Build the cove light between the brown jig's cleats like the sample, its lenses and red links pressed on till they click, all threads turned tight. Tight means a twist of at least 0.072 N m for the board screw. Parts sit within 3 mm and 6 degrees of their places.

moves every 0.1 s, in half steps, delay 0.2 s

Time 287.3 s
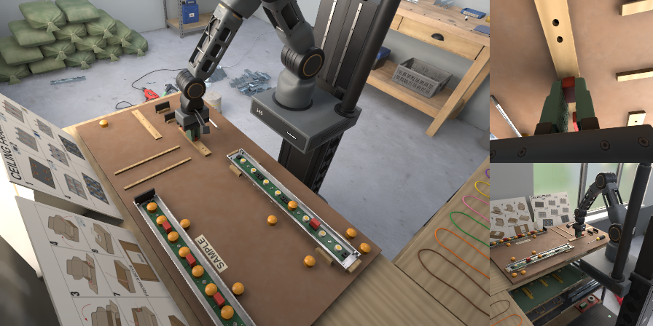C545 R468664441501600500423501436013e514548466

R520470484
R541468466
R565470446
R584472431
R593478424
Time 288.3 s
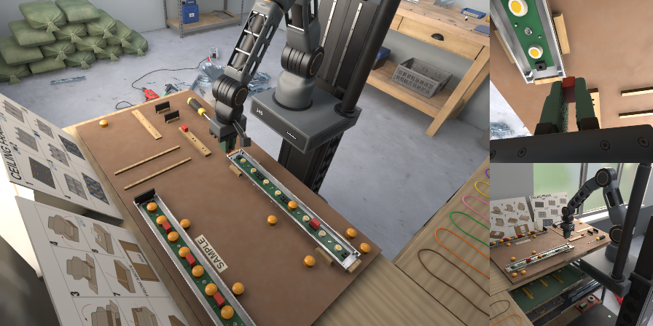C545 R499652415500600501423501436013e533540461

R593498422
R595502422
R595506420
R591510422
R576518434
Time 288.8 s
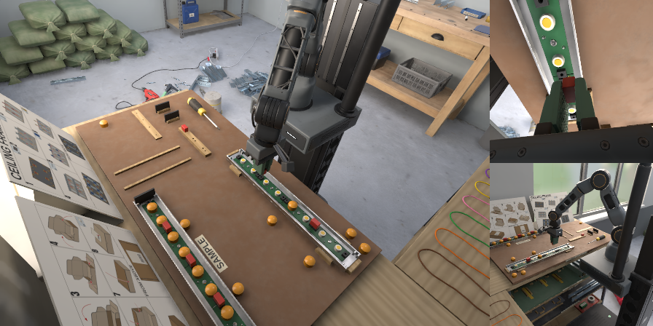C545 R522651396500600501423501436013e543542452

R556522453
R530516475
hold
hold
hold
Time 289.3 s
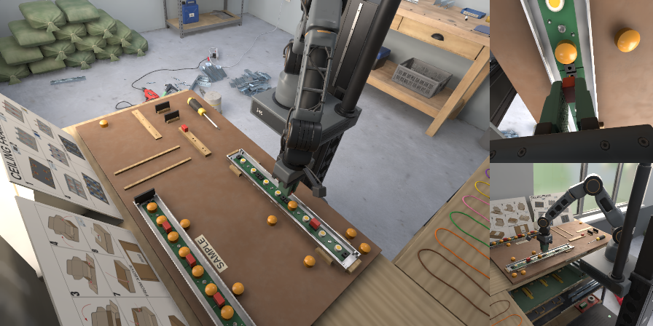C545 R540655381500600501423501436013e550548442

R500514500
R500528500
R498528500
R498520500
R500516500
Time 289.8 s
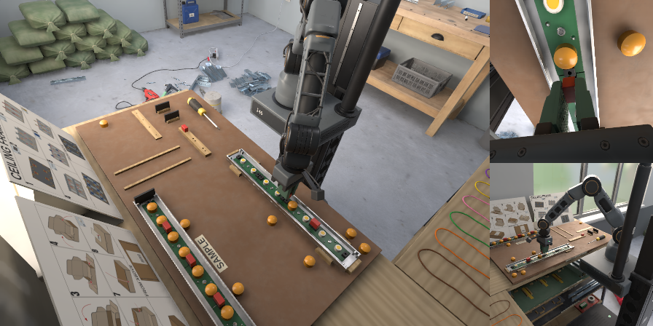C545 R540658381500600501423501436013e549549440

R500516500
R500518500
R500524500
R500526500
hold
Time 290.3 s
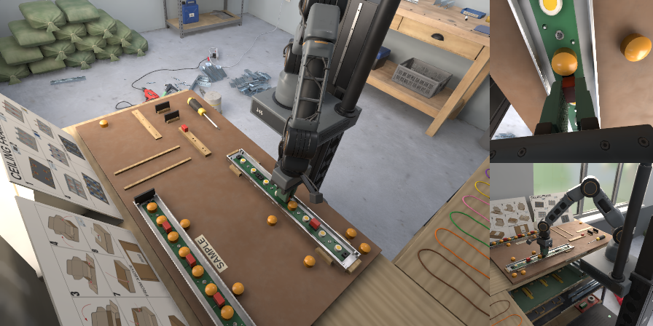C545 R540662381500600500423500436013e549551438

hold
R500512500
R500502500502500500510
R500500500500500500508
hold
hold
